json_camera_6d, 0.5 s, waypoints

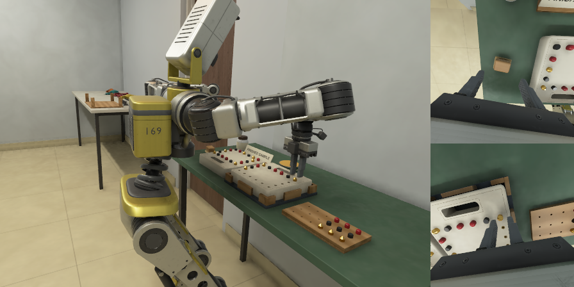R 289 102 997, -5 96 26, 52 25 -82, 23. L -20 -65 1438, -5 96 27, 35 27 -90, 76. Base. Camera 429, 5 -96 -27
{"right": {"position": [0.289, 0.102, 0.997], "rotation": [0.853, -0.093, 0.514, 0.519, 0.254, -0.816], "gripper": 0.023}, "left": {"position": [-0.020, -0.065, 1.438], "rotation": [0.935, -0.051, 0.350, 0.351, 0.267, -0.898], "gripper": 0.076}, "base": [0.000, 0.000, 0.000]}

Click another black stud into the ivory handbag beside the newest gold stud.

{"right": {"position": [0.325, 0.149, 0.813], "rotation": [0.853, -0.093, 0.514, 0.519, 0.255, -0.816], "gripper": 0.023}, "left": {"position": [-0.020, -0.065, 1.438], "rotation": [0.935, -0.051, 0.350, 0.351, 0.266, -0.898], "gripper": 0.076}, "base": [0.000, 0.000, 0.000]}
